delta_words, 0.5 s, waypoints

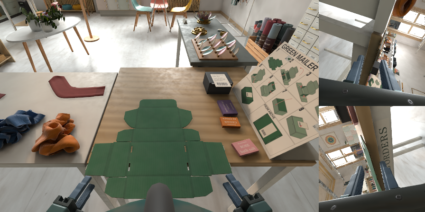R 221 519 199, -26 21 94, 0 98 -22, 34. L -228 528 197, 25 20 95, -2 -98 21, 34. Base. Head 0 43. Camera 528, 0 68 73, 100 0 0

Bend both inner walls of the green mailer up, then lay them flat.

R left 1 down 2 away 52 ccw 1 close 22 L left 2 up 9 away 52 ccw 1 close 22
